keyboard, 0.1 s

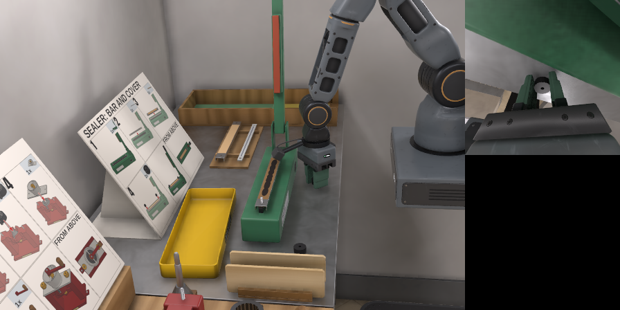R 163 690 1301, 1 100 0, -43 0 90, 24. Base. Camera 1559, -3 42 91, 100 8 0

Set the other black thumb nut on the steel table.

> z16
